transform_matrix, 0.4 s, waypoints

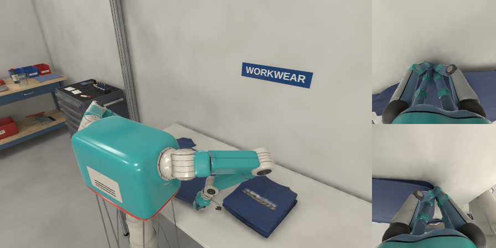R 241 -205 28, 1 39 -92, -70 66 27, 0, tips 0 -2 121, 8 0 128, 0 11 127, -6 0 127. L 421 430 25, 0 1 -100, 67 74 1, 1, tips 0 8 124, 10 0 124, 0 -6 126, -4 0 127. Base. Camera -490 -671 1014, 71 51 -48, 56 -83 -4
right matrix: -0.713 -0.701 0.010 0.241 -0.644 0.661 0.386 -0.205 -0.277 0.269 -0.922 0.028; gripper: 0.000; thumb: 0.000 -0.002 0.121; index: 0.008 0.000 0.128; middle: 0.000 0.011 0.127; ring: -0.006 0.000 0.127
left matrix: -0.740 0.672 0.002 0.421 0.672 0.740 0.012 0.430 0.007 0.010 -1.000 0.025; gripper: 0.001; thumb: 0.000 0.008 0.124; index: 0.010 0.000 0.124; middle: 0.000 -0.006 0.126; ring: -0.004 0.000 0.127
base: 0.000 0.000 0.000

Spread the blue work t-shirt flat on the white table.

right thumb: 0.000 0.018 0.106; index: -0.035 0.000 0.094; middle: 0.000 -0.028 0.093; ring: 0.034 0.000 0.094
left matrix: -0.740 0.673 0.002 0.421 0.673 0.740 0.012 0.430 0.007 0.010 -1.000 0.024; gripper: 0.012; thumb: 0.000 0.020 0.122; index: 0.018 0.000 0.121; middle: 0.000 -0.019 0.124; ring: -0.013 0.000 0.122
